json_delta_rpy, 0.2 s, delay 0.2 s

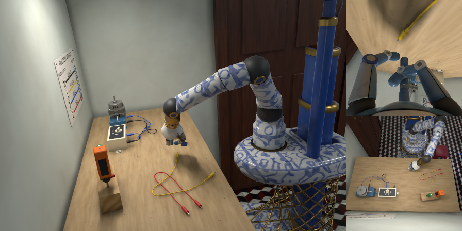R 504 -38 65, 3 -50 -87, 99 -9 8, 11, tips 0 -19 140, -18 -10 95, 1 0 140. Base. Camera 613 1056 664, -11 -91 -39, -98 16 -10

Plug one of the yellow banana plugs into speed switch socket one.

{"arm": {"position": {"x": -0.3, "y": 0.3, "z": -1.1}, "rotation": {"roll": -0.1, "pitch": 0.0, "yaw": -0.2}, "grip": 0.07}}
